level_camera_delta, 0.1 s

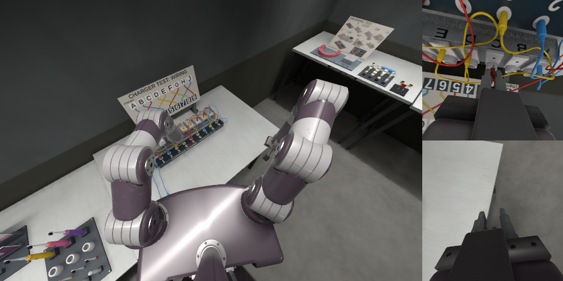R 350 725 413, 22 89 41, 88 0 -48, 32. L -281 781 527, -45 71 54, -78 -1 -63, 11. Base. Camera 907, 0 85 53, 100 0 0

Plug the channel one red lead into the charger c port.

R500500500500500500500 L500505501501500499489 B500500500
